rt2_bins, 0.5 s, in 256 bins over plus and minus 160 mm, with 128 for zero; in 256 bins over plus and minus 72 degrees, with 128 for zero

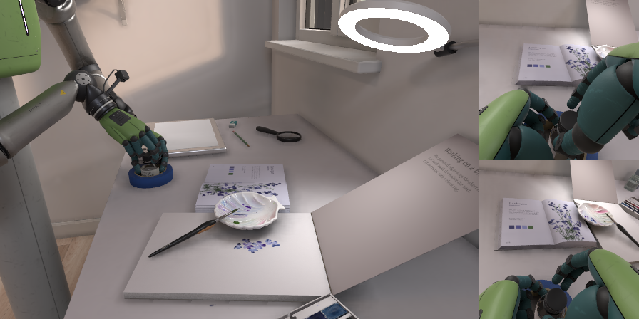R 354 105 73, 13 32 -94, 93 -37 0, 41, tips 15 19 124, 23 74 125, 6 74 125, -10 40 66, -22 39 59. L 353 111 32, 24 -66 -71, -94 -34 0, 29, tips 16 -16 124, 15 -76 125, 7 -45 63, -10 -43 56, -22 -42 51. Camera 788 -635 385, -24 90 -37, 97 24 -3

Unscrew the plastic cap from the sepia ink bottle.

0 127 127 128 128 128 128 170 128 133 128 128 126 128 128 125 128 128 128 128 128 128 128 127 127 128 128 128 128 229 127 124 128 128 130 128 128 129 138 128 129 136 128 130 135
